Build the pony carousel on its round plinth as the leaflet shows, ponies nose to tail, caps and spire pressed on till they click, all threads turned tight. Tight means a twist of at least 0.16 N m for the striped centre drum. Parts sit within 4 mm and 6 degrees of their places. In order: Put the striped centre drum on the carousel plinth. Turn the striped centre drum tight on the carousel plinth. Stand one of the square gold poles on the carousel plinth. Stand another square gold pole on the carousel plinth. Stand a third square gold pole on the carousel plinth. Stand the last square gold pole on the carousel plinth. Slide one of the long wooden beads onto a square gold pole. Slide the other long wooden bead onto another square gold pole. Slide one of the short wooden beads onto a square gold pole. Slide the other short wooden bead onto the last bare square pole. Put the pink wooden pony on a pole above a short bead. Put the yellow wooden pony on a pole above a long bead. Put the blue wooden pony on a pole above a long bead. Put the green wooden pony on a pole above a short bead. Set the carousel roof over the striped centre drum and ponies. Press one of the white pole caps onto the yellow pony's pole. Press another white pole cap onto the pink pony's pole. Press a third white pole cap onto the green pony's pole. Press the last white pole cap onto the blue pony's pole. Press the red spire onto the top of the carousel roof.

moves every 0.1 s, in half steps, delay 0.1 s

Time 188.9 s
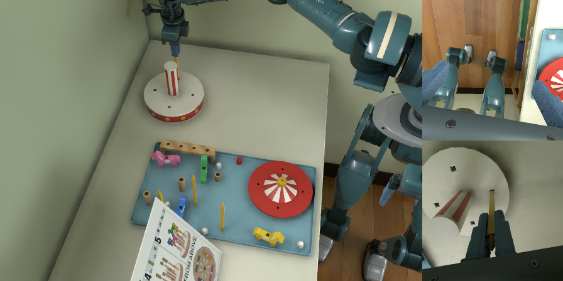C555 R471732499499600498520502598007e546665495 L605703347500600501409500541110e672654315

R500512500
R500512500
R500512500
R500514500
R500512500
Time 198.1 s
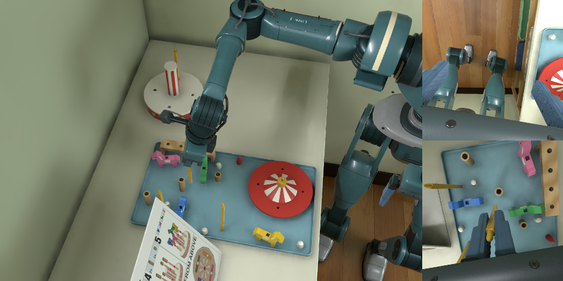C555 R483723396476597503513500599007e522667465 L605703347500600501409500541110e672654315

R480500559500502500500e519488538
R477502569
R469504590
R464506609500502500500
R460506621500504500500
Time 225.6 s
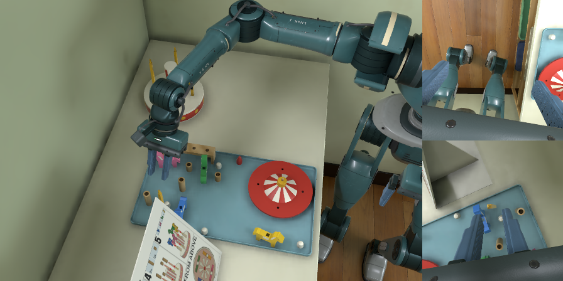C555 R466717377484590460408501539026e521668461 L605703347500600501409500541110e672654315

R494518481496500503500
R498512495
R500502500
hold
hold
R500520500
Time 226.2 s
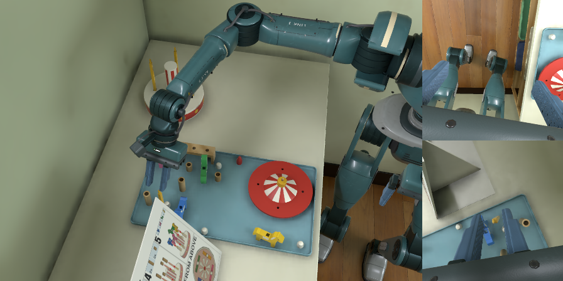C555 R465719373482589458408500540026e520667457 L605703347500600501409500541110e672654315

R503542499
R503560499
R504564497
R503560499
R503552499
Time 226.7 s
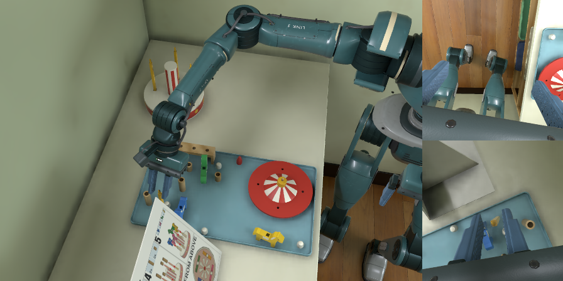C555 R466731373482589458408500540026e519669456 L605703347500600501409500541110e672654315

R502540501
R502528501
R499514502
hold
R500500500
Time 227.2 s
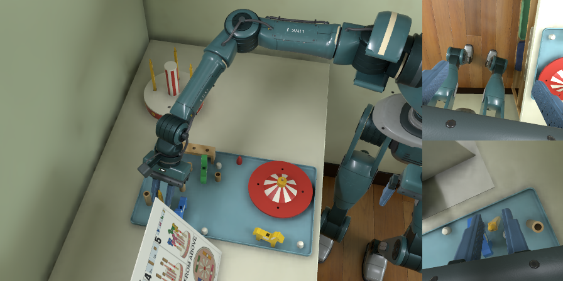C555 R466740373482589458408500540026e519670454 L605703347500600501409500541110e672654315

hold
R500500500500498500474
hold
hold
hold
hold
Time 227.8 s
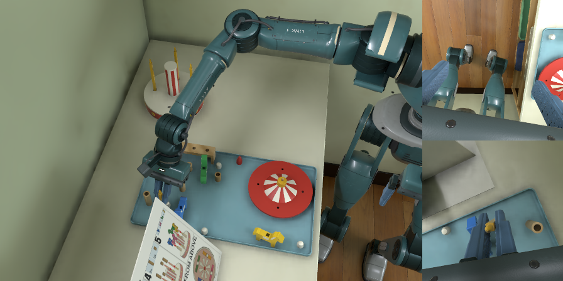C555 R466740373482589458408500539008e519670454 L605703347500600501409500541110e672654315

hold
R500498500
R500486500
R500474500
R500460500
R501452498
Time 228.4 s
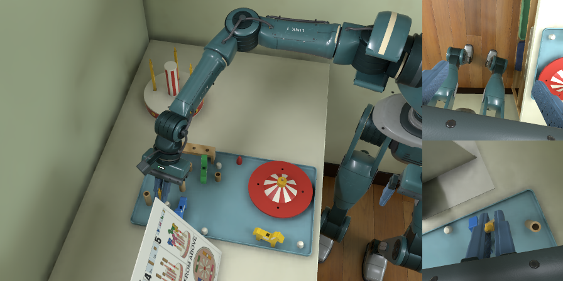C555 R466737373482589458408500539007e519669454 L605703347500600501409500541110e672654315

R501454498
R498464499
R498482499
hold
R500500500
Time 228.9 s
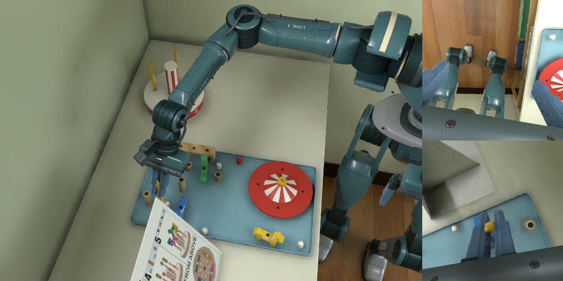C555 R466728373482589458408500539007e520668456 L605703347500600501409500541110e672654315

hold
R501500503
R500492513
R499484529
R499480560500496500500
R498480589500494500500
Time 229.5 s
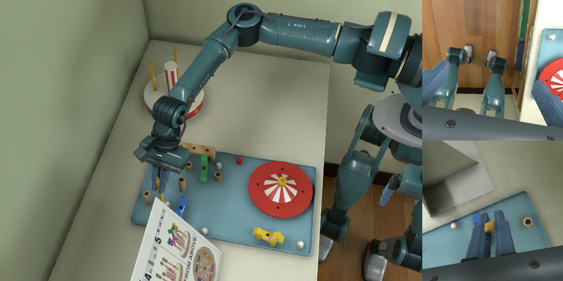C555 R466726376482589458408500539007e520668459 L605703347500600501409500541110e672654315

R499476611500494500500e536518576 Le500498500
R499474620501492498500
R500476625501490498500
R499478629501492498500
R498486626501492498500e545520554
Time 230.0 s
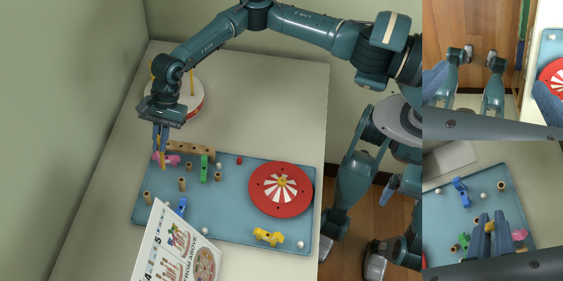C555 R466720405485589456405500532007e530672478 L605703347500600501409500541110e672654315

R499498629501492498500e540524545
R498512626500492500500
R499520629500492500500
R499522629501492498500
R499522627501492498500e519510516
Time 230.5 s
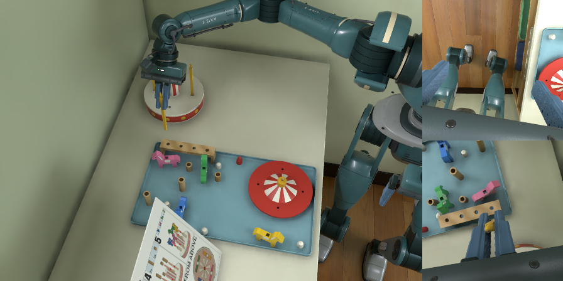C555 R465721438489588455403500525007e541677491 L605703347500600501409500541110e672654315

R499520614500492500500e515514510
R500520594502494501500
R500522563503496499500
R499526533
R498518513
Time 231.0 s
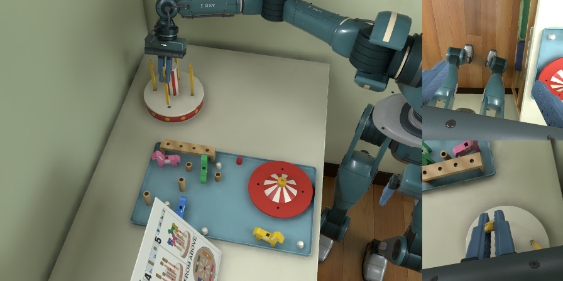C555 R465726465492588454402501519007e545679493 L605703347500600501409500541110e672654315

hold
hold
hold
R501504498
R501510498
R500512500
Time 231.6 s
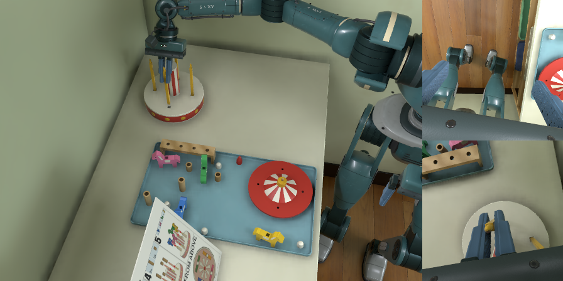C555 R465729467492589455402501519007e544679493 L605703347500600501409500541110e672654315

R500512500
R500512500
R500512500
R500510500497500501500
R500510500
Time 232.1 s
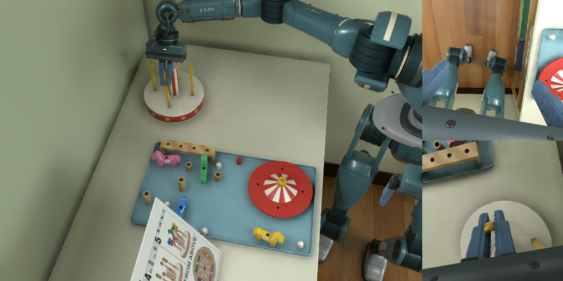C555 R465732467492589455402501519007e544680493 L605703347500600501409500541110e672654315

R500512500500500500500
R500512500
R500512500
R500512500
R500512500
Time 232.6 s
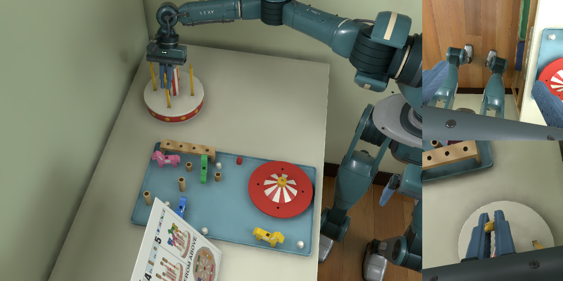C555 R465735467492588454402501519007e544681492 L605703347500600501409500541110e672654315

R500512500
R500510500
R500510500
hold
hold
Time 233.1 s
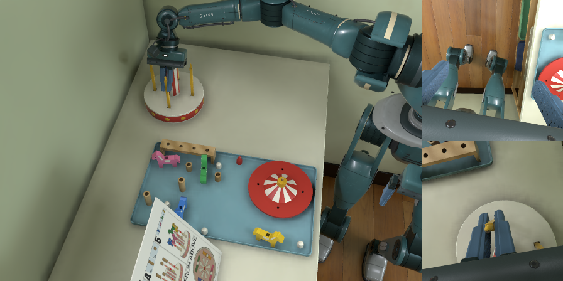C555 R464738467492588454402501519007e544682492 L605703347500600501409500541110e672654315

hold
R500504500500500500513
hold
hold
hold
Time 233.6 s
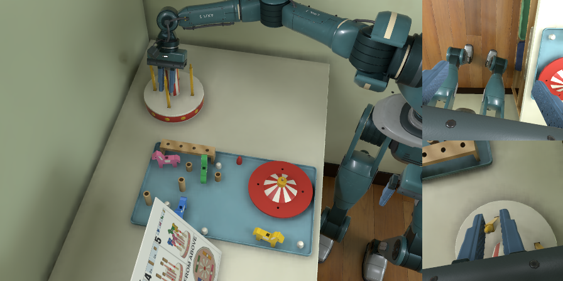C555 R464739466492588454402501519020e544682492 L605703347500600501409500541110e672654315

R500486500
R500466500
R501440498e502486505
R501420498e502482505
R500424496500500500507
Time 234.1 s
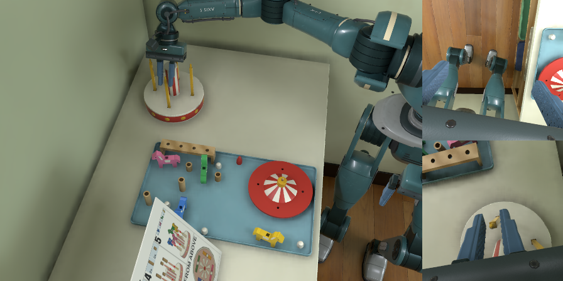C555 R465729466492588454402501519020e545680493 L605703347500600501409500541110e672654315

R501448489
R502474474500500500512
R507498459
R511516436
R517528412
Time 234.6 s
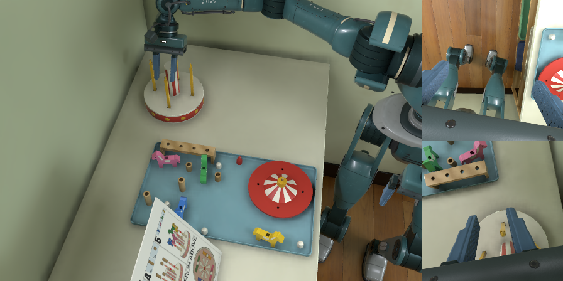C555 R466721460491589454402500519037e545677494 L605703347500600501409500541110e672654315

R520534392502500501500e496510496
R522538379e487506489
R523538377503500499500e478502480
R525538378e472494475
R523538377e463492466
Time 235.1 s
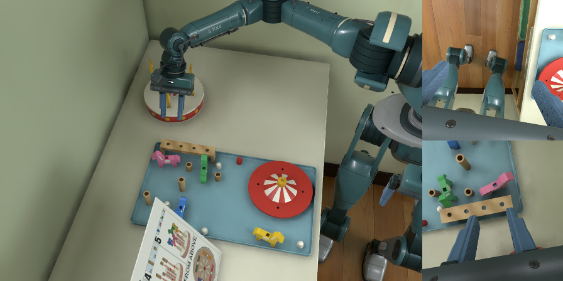C555 R472730430492590457402500519037e543678492 L605703347500600501409500541110e672654315

R525542378502500501500e460488460
R522536384e453482450
R519532398e458484450
R515532425500500500500
R509530455
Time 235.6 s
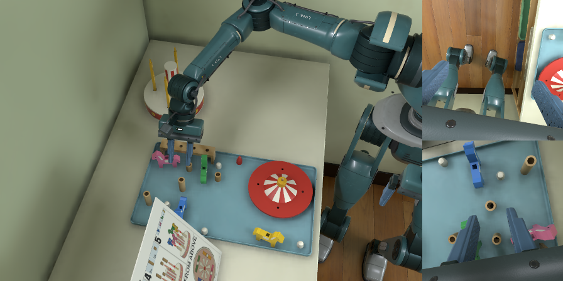C555 R478740400492590458402500520037e532675480 L605703347500600501409500541110e672654315

R504526482
R501512494500500500500
hold
hold
hold
R497522501
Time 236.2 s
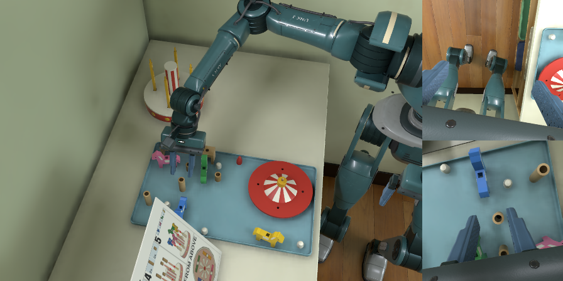C555 R478744396492591458402500520037e528673475 L605703347500600501409500541110e672654315

R496546503
R496558503
R497554501e482488473
R499544502e483486476
R499530502
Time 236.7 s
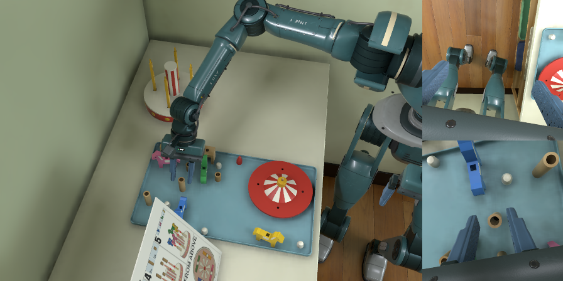C555 R478754396492590458402500520037e526672471 L605703347500600501409500541110e672654315

R499516502
hold
R500500500
R500498500502500501463
hold
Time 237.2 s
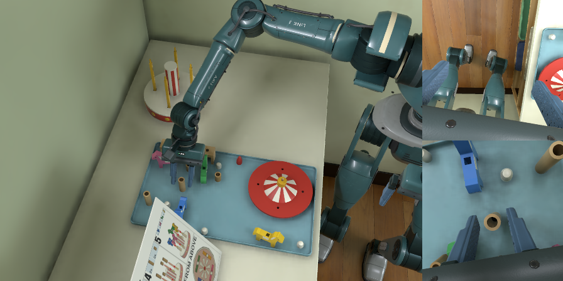C555 R477759396492590458402500520037e524671468 L605703347500600501409500541110e672654315

R500500500
hold
hold
hold
R500498500
R500488500
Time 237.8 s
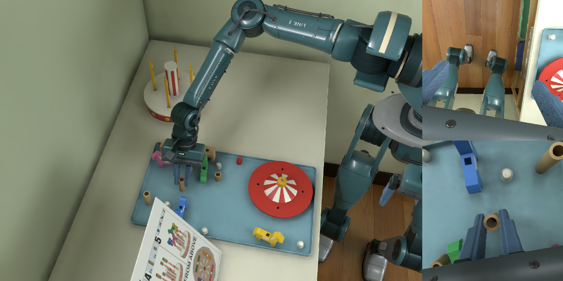C555 R478759396491591459402500520018e524671468 L605703347500600501409500541110e672654315

R501476498
R501460498
R500450500
R498456499
R499466497498500499500
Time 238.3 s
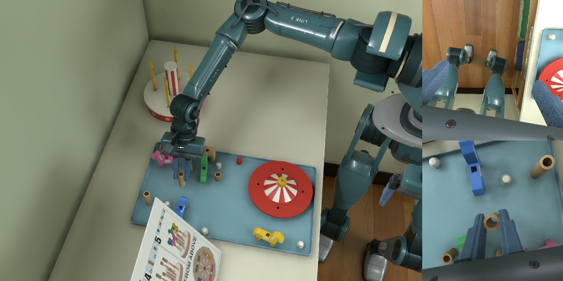C555 R478749396491591459402500520018e526671472 L605703347500600501409500541110e672654315

R501482498
hold
R500500500
hold
R499498502
R498490513
R500480527500502500500
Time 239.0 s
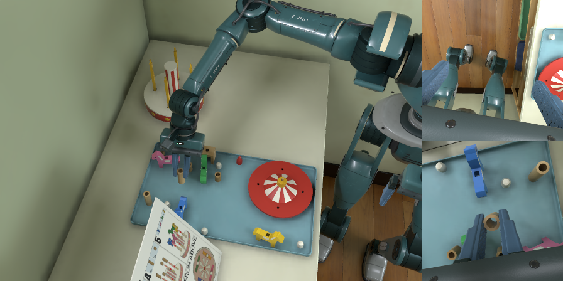C555 R478746396492590458402500520018e527671474 L605703347500600501409500541110e672654315

R498472553500504500500
R497466579500506500500
R497462601500506500500e553512564
R497458610501508498500
R497456614501508498500
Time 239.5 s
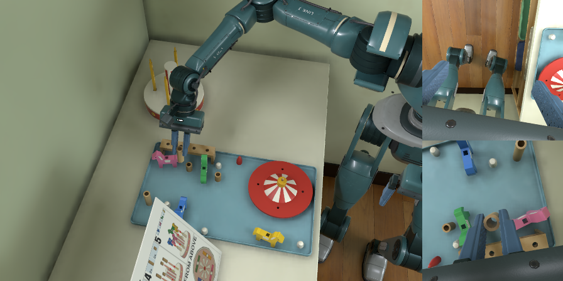C555 R477738413490590459403500524018e536672486 L605703347500600501409500541110e672654315

R496456616500508500500
R495456618500508500500e553506542
R496456616501508498500
R495456614500508500500
R496456616502508501500
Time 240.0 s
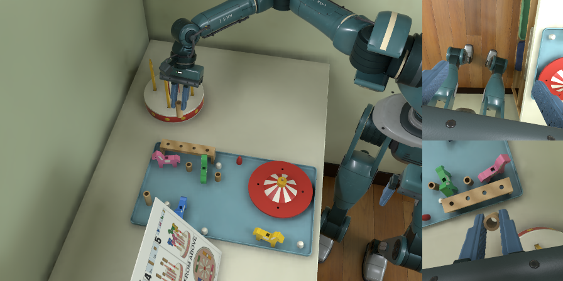C555 R476727444487590459405500531018e551672499 L605703347500600501409500541110e672654315

R495456618502508501500e531496518
R496456616501508498500e519494512
R496462616501508498500e514492507
R497466619500508500500
R495472618500508500500
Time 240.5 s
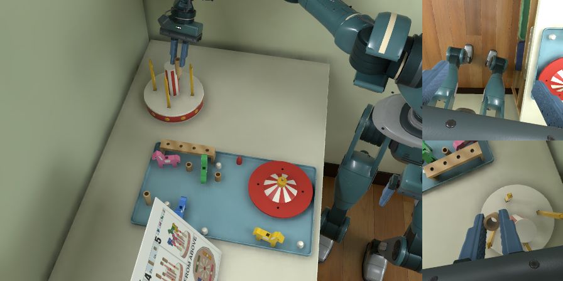C555 R475715475484590460407500537018e558670503 L605703347501600501409500541110e672654315

R497478614501508498500
R497484592502506501500
R498494568502504501500
R497508541
R497518519
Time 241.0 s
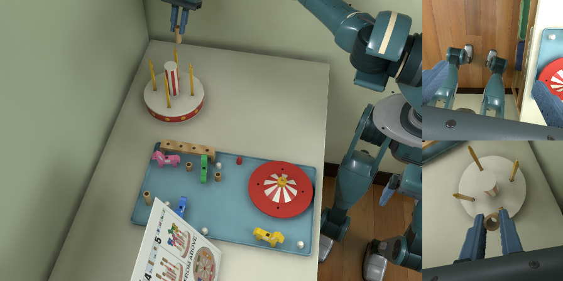C555 R474710502482590460410500543018e556667502 L605703347500600501409500541110e672654315

hold
R499504502
hold
hold
R495504487513500497500
